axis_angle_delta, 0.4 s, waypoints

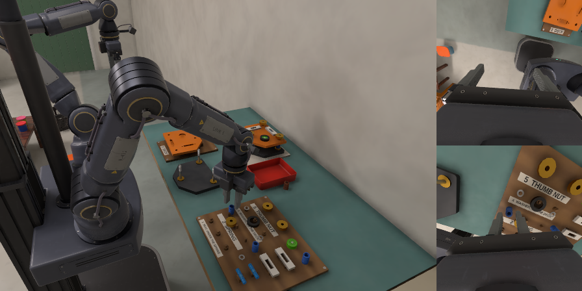R 417 -251 49, 0 1 -100, 48 -88 0, 28. L 203 381 276, 0 0 -100, 10 -100 0, 110. Base. Camera 107 -821 663, 35 77 -54, 91 -40 2

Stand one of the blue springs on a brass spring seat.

right position: 0.0 0.0 -2.2; rotation: -0.18 0.97 -0.15 0.1
left position: 0.0 0.0 0.0
base: 0.0 0.0 0.0
